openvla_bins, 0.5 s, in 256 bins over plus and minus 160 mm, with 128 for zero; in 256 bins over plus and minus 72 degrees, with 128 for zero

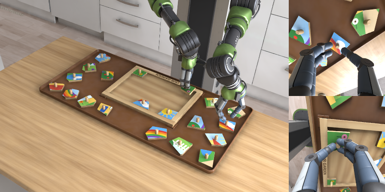R 176 -50 1555, -4 83 56, -38 51 -77, 1, tips 0 -10 146, 12 8 147, -12 7 147. L 314 71 1406, -5 79 62, 98 -7 17, 20, tips 0 19 145, 12 -18 147, -12 -18 147. Base. Camera 963, 4 -79 -61

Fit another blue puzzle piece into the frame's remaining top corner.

129 129 129 129 128 128 0 128 128 128 128 128 128 128 128 128 129 129 129 128 127 128 42 128 128 128 128 128 128 128 128 128 128 128 128
